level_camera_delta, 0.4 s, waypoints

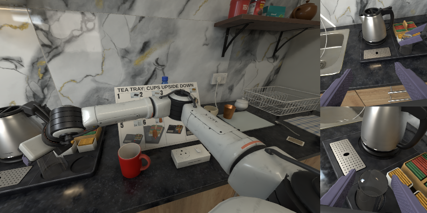R -394 308 311, -71 64 29, 38 0 92, 78. L -480 152 -9, -23 57 78, 96 0 29, 93. Base. Head -46 24. Camera 407, 0 41 91, 100 0 0

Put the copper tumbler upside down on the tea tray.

R511472496500500500500 L500500500
